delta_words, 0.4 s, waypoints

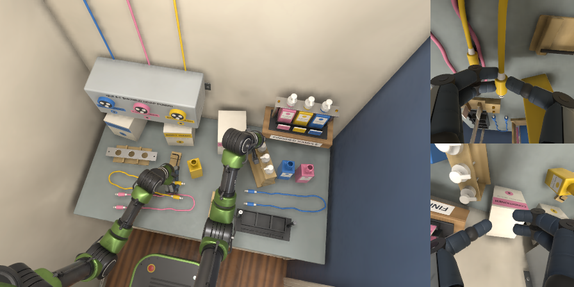R 117 1092 438, -7 97 23, -95 0 -30, 28, tips 0 -23 129, 12 22 131, -12 22 131. L -182 1322 344, 27 96 -9, 22 3 97, 8, tips 0 12 125, 12 -12 129, -12 -14 131. Base. Camera 2173, 0 93 38, 100 1 0

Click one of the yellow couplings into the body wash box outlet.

R right 0 tipaway 0 open 1t500500500i500500500m500500500 L left 2 up 23 away 6 tipnear 6 ccw 12 tipright 3 close 8t500487492i500513492m500515491 B500500500
